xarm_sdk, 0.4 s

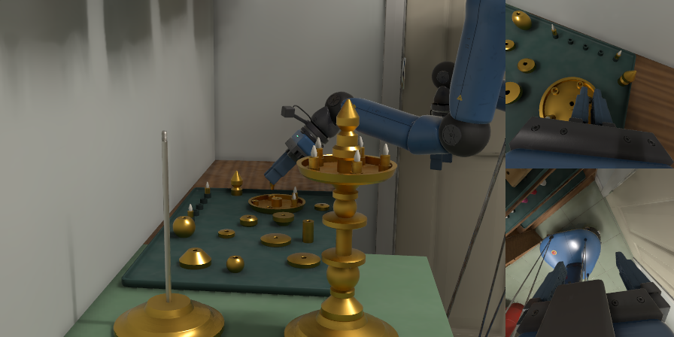R 272 -215 843, 0 0 -100, 0 -100 0, 94. L 559 190 853, 58 40 -71, 57 -82 0, 11. Base. Camera -180 1589 1230, 48 -85 -22, -87 -49 0
right.set_servo_cartesian([271.7, -215.4, 842.8, 180.0, 0.0, 0.0])
right.set_gripper_position(850)
left.set_servo_cartesian([559.3, 190.2, 852.9, 179.9, -45.1, 35.0])
left.set_gripper_position(103)
base.move(0.0, 0.0, 0.0)

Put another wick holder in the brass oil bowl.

right.set_servo_cartesian([272.0, -215.3, 842.9, 180.0, 0.0, 0.0])
left.set_servo_cartesian([534.8, 150.8, 841.9, 179.8, -44.9, 35.1])
left.set_gripper_position(3)
base.move(0.1, 0.1, 0.0)
